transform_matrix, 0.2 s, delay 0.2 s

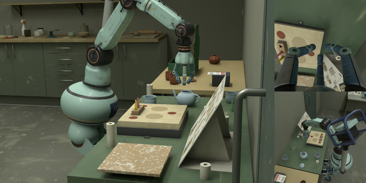R 462 -191 957, -2 1 -100, 93 -36 -2, 30, tips 0 -23 147, 20 12 147, -20 12 147. Base. Camera 681 -2031 1362, -24 94 -24, 97 24 -3
matrix: 0.363 0.932 -0.021 0.462 0.932 -0.363 0.006 -0.191 -0.002 -0.022 -1.000 0.957; gripper: 0.030; thumb: 0.000 -0.023 0.147; index: 0.020 0.012 0.147; middle: -0.020 0.012 0.147
base: 0.000 0.000 0.000

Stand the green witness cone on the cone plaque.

matrix: 0.642 0.767 0.005 0.556 0.766 -0.642 -0.035 -0.126 -0.024 0.026 -0.999 0.939
